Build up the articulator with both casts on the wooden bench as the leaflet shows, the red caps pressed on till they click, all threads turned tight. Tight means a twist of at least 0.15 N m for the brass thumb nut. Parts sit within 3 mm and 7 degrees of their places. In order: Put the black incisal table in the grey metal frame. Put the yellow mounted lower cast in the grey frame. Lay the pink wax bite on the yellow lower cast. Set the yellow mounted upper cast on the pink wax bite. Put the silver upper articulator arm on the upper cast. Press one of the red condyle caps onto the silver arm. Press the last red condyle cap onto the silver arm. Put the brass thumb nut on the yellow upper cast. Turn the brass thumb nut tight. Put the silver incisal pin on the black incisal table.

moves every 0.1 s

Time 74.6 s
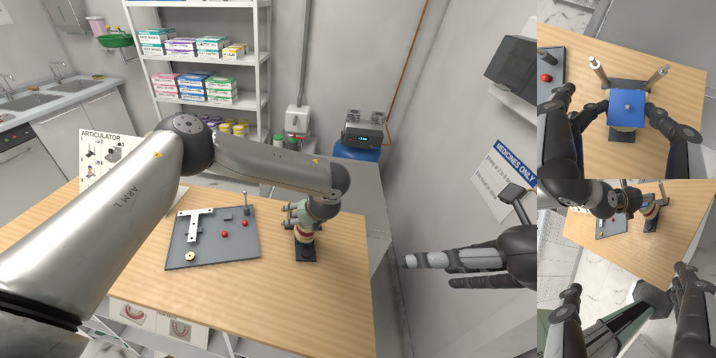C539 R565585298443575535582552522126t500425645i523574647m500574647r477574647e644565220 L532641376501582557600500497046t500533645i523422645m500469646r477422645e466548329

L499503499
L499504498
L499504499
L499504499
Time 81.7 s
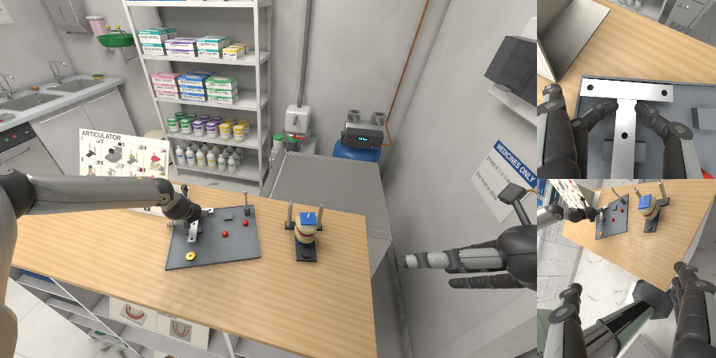C539 R566585298443575535582552522126t500425645i523574647m500574647r477574647e645565220 L430665400492581558599500514021t500521644i523408638m500481646r477408638e391562315

L500487499i500502502r500503502
L500484499
L500485499i500502501r500505503
L500489499r500504502
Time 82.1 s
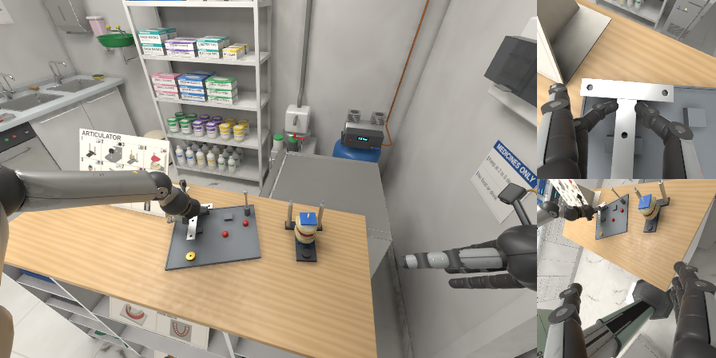C539 R566585298443575535582552522126t500425645i523574647m500574647r477574647e645565220 L430660400492581558599500514021t500520644i523413641m500481646r477413641e390559314

L500494500500499500500
Lr500503501
L500499499500500500500r500504502
Lr500505502
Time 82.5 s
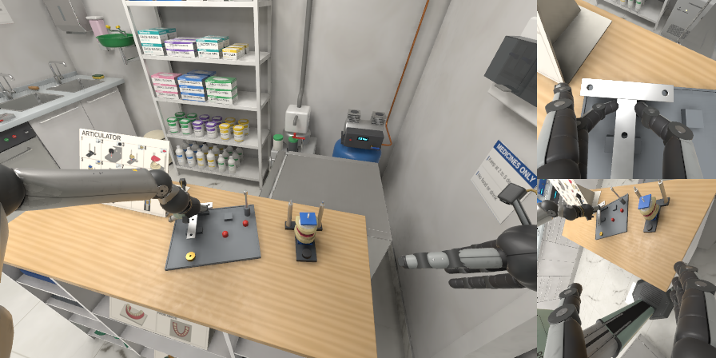C539 R566585298443575535582552522126t500425645i523574647m500574647r477574647e645565220 L430659400492581558599500514021t500520644i523416643m500481646r477417643e390559314

L499498498r500505502
L500493498
L500487499
L502477499
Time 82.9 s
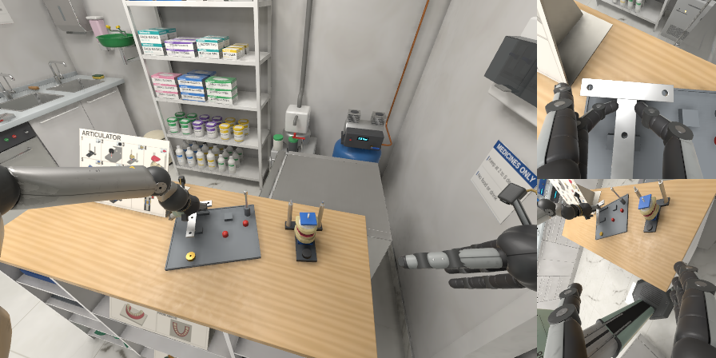C539 R566585298443575535582552522126t500425645i523574647m500574647r477574647e645565220 L430657400492581558599500514021t500520644i523416643m500481646r477421644e389558313

L506469497
L516461496500501500500e503482503
L528461493499502500500
L539467491498502500500
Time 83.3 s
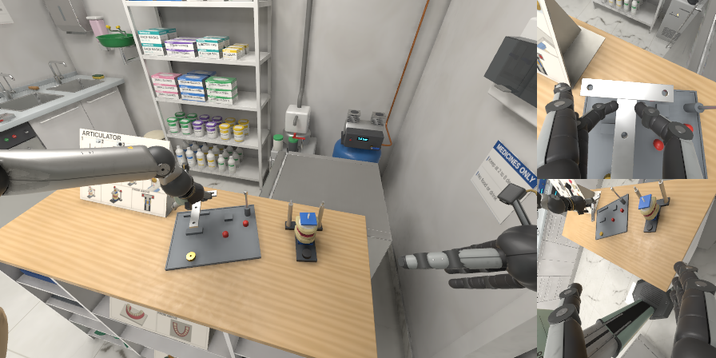C539 R566585298443575535582552522126t500425645i523574647m500574647r477574647e645565220 L439640398493581558599500512021t500520644i523416643m500481646r477421644e389551313

L546476489498502500500
L551482489499503500500
L552488488499503500500
L551490488498502500500
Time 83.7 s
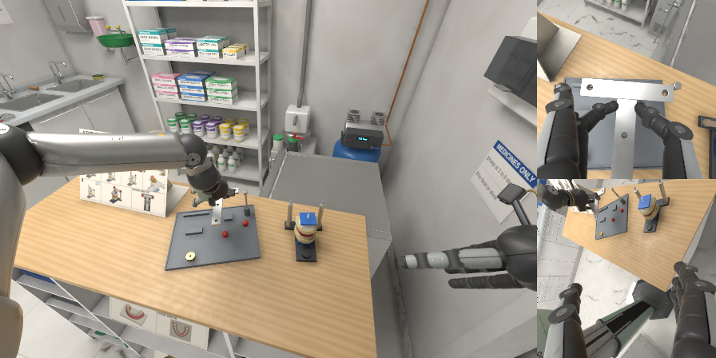C539 R566585298443575535582552522126t500425645i523574647m500574647r477574647e645565220 L458634394495582557600500509021t500520644i523416643m500481646r477421644e400548320

L552490488498503500500e540491519
L552490488498503500500e542490517
L551489488498503500500
L552489488499503500500
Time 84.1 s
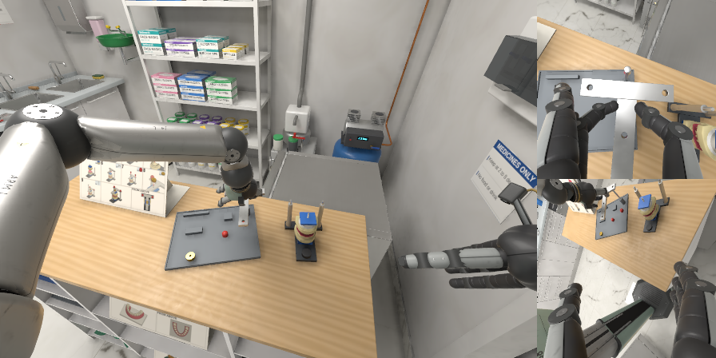C539 R566584298443575535582552522126t500425645i523574647m500574647r477574647e644565220 L484629389498584554600500504021t500520644i523416643m500481646r477421644e417544328

L551489488499503500500
L551490488499503500500
L551489488498503500500
L550490488498503500500e548489502
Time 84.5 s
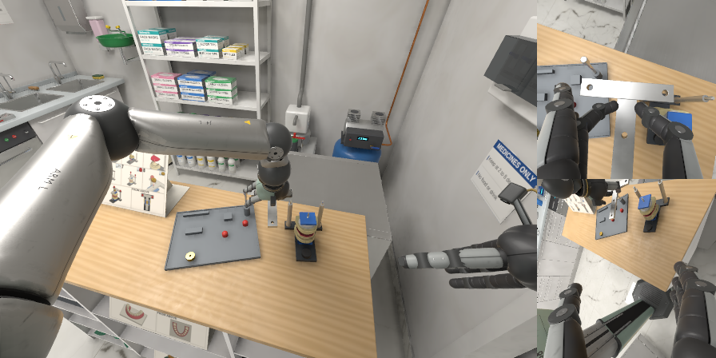C539 R566584298443575535582552522126t500425645i523574647m500574647r477574647e644565220 L506626384500585552600500500021t500520644i523416643m500481646r477421644e436542331

L551491488499503499500e549484498
L551494488499503499500
L548500488499503500500
L536510490499502500500
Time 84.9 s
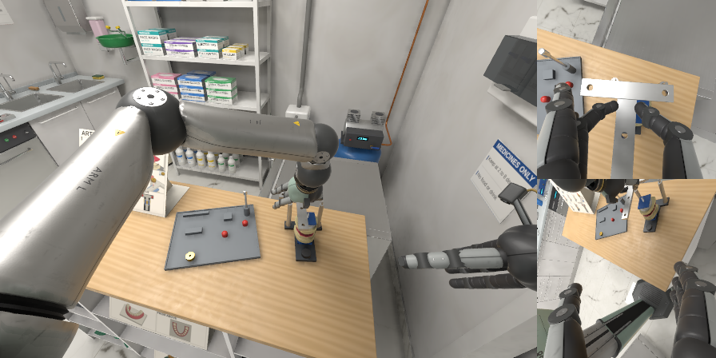C539 R565584298443575535582552522126t500425645i523574647m500574647r477574647e644565220 L526624379502586551600500496021t500520644i523416643m500481646r477421644e456538330

L524518494
L510518497
L501512498500501500500
L498505498
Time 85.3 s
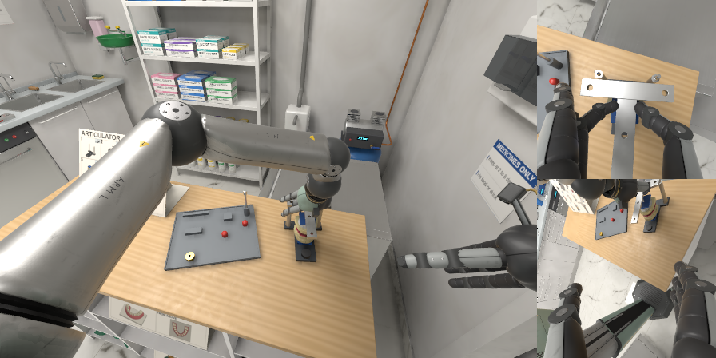C539 R565584298443575535582552522126t500425645i523574647m500574647r477574647e644565220 L532632378502586550600500495021t500520644i523416643m500481646r477421644e463543329

hold
L499499499
L499499499
hold
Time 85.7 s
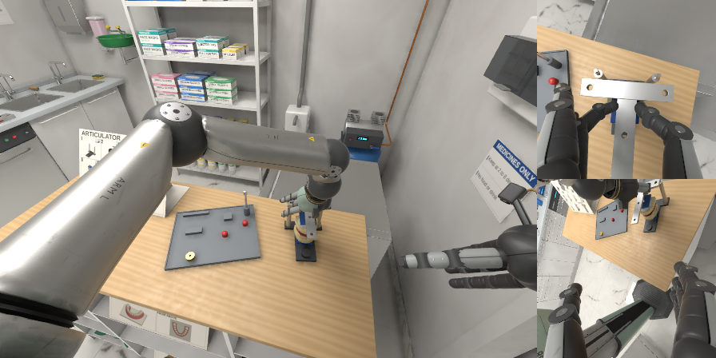C539 R565584298443575535582552522126t500425645i523574647m500574647r477574647e644565220 L533632378503586550600500494021t500520644i523416643m500481646r477421644e463543330

L498498501
L498498504
L499499508499500499500
L499500511
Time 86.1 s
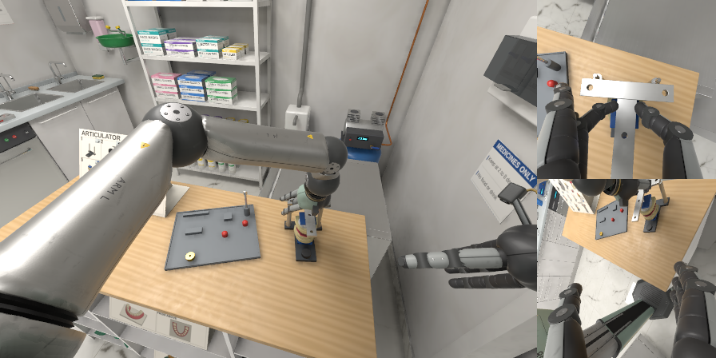C539 R565584298443575535582552522126t500425645i523574647m500574647r477574647e644565220 L533632380503587550600500494021t500520644i523416643m500481646r477421644e463544330

L499499513499500500500
L500499512
L500499508
L498499504
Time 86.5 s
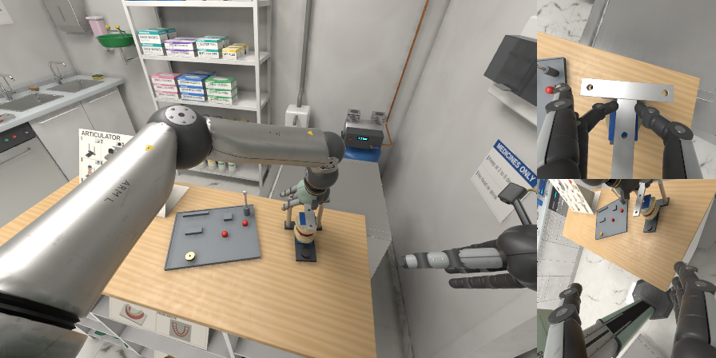C539 R565585298443575535582552522126t500425645i523574647m500574647r477574647e644565220 L533633385503587549600500494021t500520644i523416643m500481646r477421644e465545329

L498499502
L498499500
L498499499499500500500
hold
